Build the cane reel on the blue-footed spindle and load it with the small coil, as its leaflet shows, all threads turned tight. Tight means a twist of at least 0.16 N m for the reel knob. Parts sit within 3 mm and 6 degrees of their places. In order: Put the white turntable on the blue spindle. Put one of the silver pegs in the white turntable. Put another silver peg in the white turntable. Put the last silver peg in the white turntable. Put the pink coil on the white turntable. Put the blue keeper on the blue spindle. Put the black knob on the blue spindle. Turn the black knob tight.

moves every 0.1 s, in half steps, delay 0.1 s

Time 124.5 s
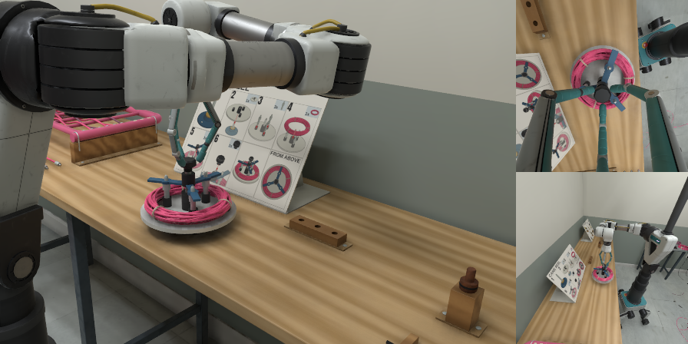C520 R464585511500600501401500487043t500473699i525513699m477515700e531523453

R494378498i501502500e496424504
R489370489e494404500
R479370479e494384492
R466390464e491398489
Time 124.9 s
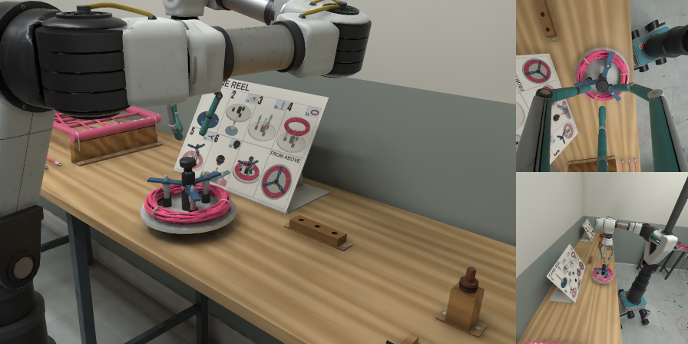C520 R464567510500600501401500487050t500469699i527516700m473516700e530510454

R455416453
R455448453
R462468460
R475484474
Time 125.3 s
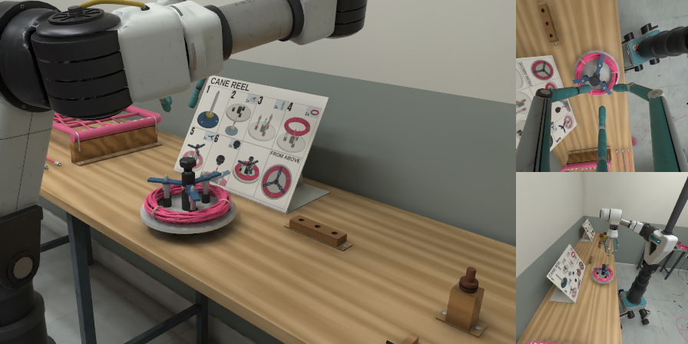C520 R458555504500600501401500487050t500469699i527516700m473516700e528500453

hold
R492496494
hold
hold
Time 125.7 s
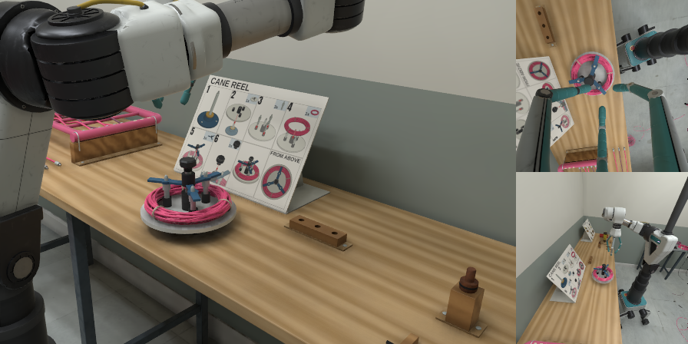C520 R456553502500600501401500487050t500469699i527516700m473516700e528500453

hold
hold
hold
hold
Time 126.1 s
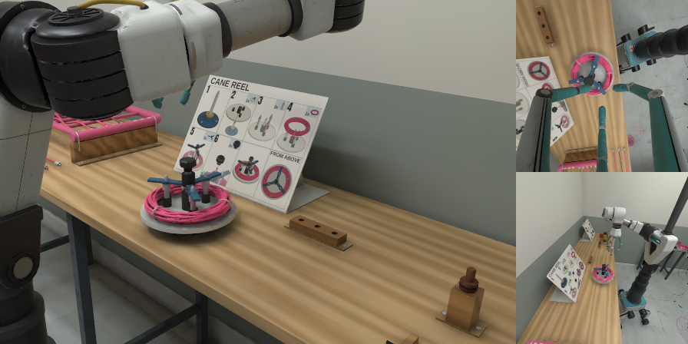C520 R456553502500600500401500487050t500469699i527516700m473516700e528500453

hold
hold
hold
hold
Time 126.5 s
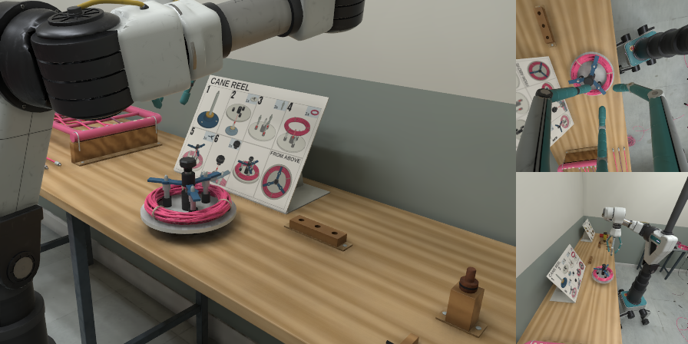C520 R456553502500600500401500487050t500469699i527516700m473516700e528500453

done
